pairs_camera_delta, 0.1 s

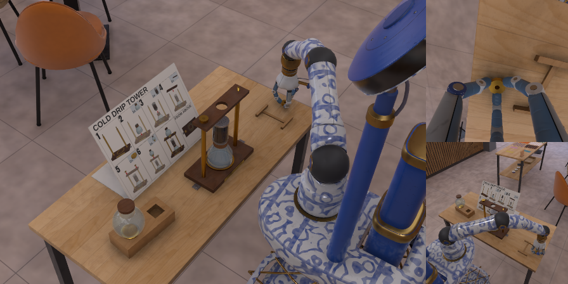R 288 -162 2149, -2 70 72, -80 42 -43, 23, tips 0 -20 146, 18 10 147, -16 9 146. Base. Camera 1435, 1 -70 -71

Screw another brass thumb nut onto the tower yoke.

position x=+0 y=+0 z=+0 grip=-15 thumb thumb_x=+0 thumb_y=+10 thumb_z=-5 index index_x=-15 index_y=-8 index_z=-8 middle middle_x=+14 middle_y=-8 middle_z=-8 | base forward=+0 left=+0 turn_left=+0.0
